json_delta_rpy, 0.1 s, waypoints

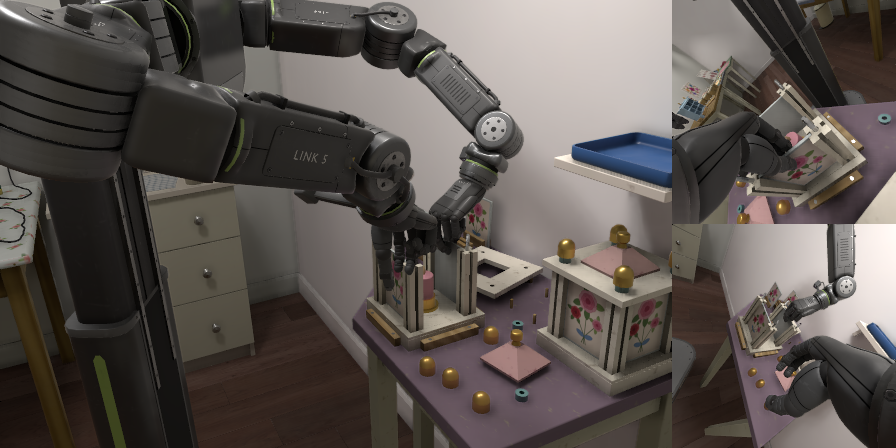R 367 -219 220, 0 0 -100, 43 90 0, 33, tips 13 16 105, 20 62 105, 5 62 105, -8 34 56, -17 33 50. L 463 53 131, 4 1 -100, 87 49 3, 0, tips 13 -33 106, 20 -46 106, 6 -46 106, -8 -35 50, -18 -33 46. Base. Camera 352 -877 555, -8 92 -37, 100 6 -6

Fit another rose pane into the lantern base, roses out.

{"right": {"position": {"x": 0.1, "y": -0.2, "z": -0.1}, "rotation": {"roll": 0.1, "pitch": 0.1, "yaw": 0.5}, "thumb": {"thumb_x": 0.1, "thumb_y": 0.1, "thumb_z": 0.0}, "middle": {"middle_x": -0.1, "middle_y": 0.0, "middle_z": 0.0}, "ring": {"ring_x": 0.0, "ring_y": 0.0, "ring_z": 0.1}, "little": {"little_x": 0.2, "little_y": 0.0, "little_z": 0.1}}, "left": {"position": {"x": 0.3, "y": 0.0, "z": -0.5}, "thumb": {"thumb_x": 0.0, "thumb_y": -5.0, "thumb_z": -1.0}, "index": {"index_x": 0.0, "index_y": 2.0, "index_z": 0.0}, "middle": {"middle_x": 0.0, "middle_y": 2.0, "middle_z": -1.0}, "ring": {"ring_x": 0.0, "ring_y": -0.1, "ring_z": -0.2}, "little": {"little_x": 0.2, "little_y": 0.0, "little_z": 0.0}}, "base": {"forward": 0.2, "left": 0.7, "turn_left": 0.0}}
